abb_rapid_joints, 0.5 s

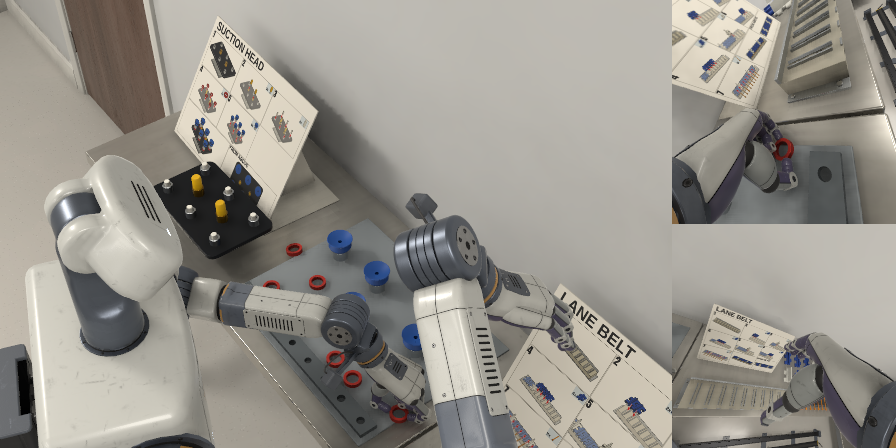R joints 100 34 -58 110 -106 112 -113, 500 -118 519, 0 0 -100, 100 0 0, 96, tips 15 -12 123, 21 106 124, 4 106 125, -13 107 122, -28 104 102. L joints 5 31 -28 106 36 -58 -10, 461 151 -4, 0 0 -100, -76 65 0, 17, tips 17 -24 107, 17 -70 108, 6 -43 75, -10 -40 66, -21 -40 59. Torso joints 841. Base. Camera 122 -775 1445, 18 69 -70, 96 -28 -3
T_ROB_R: MoveAbsJ [100.4,33.6,-57.8,109.6,-106.4,112.1,-113.5], vmax, fine, tool0;
T_ROB_R: g_MoveTo 96.0;
T_ROB_R: Set_thumb [15.0,-12.0,123.1];
T_ROB_R: Set_index [21.1,105.6,124.2];
T_ROB_R: Set_middle [4.0,106.3,125.3];
T_ROB_R: Set_ring [-12.5,106.7,121.6];
T_ROB_R: Set_little [-28.1,104.4,102.2];
T_ROB_L: MoveAbsJ [5.4,31.2,-28.3,105.8,35.9,-57.6,-9.8], vmax, fine, tool0;
T_ROB_L: g_MoveTo 17.0;
T_ROB_L: Set_thumb [16.6,-24.5,106.5];
T_ROB_L: Set_index [16.9,-69.7,107.7];
T_ROB_L: Set_middle [6.4,-43.3,74.5];
T_ROB_L: Set_ring [-10.4,-40.3,65.9];
T_ROB_L: Set_little [-21.3,-39.6,59.1];
Set_torso [841.0];
Set_base [0.0,0.0,0.0];

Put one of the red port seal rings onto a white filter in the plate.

T_ROB_R: MoveAbsJ [100.4,33.6,-57.8,109.7,-106.4,112.1,-113.4], vmax, fine, tool0;
T_ROB_R: Set_thumb [14.9,-12.0,123.1];
T_ROB_L: MoveAbsJ [4.0,32.2,-25.8,110.5,33.9,-60.9,-4.8], vmax, fine, tool0;
T_ROB_L: g_MoveTo 1.4;
T_ROB_L: Set_thumb [17.6,-29.4,105.2];
T_ROB_L: Set_index [18.1,-62.6,105.1];
T_ROB_L: Set_middle [6.5,-43.3,69.3];
T_ROB_L: Set_ring [-10.1,-40.3,61.5];
T_ROB_L: Set_little [-20.3,-39.6,56.0];
Set_base [0.0,-0.1,0.0];
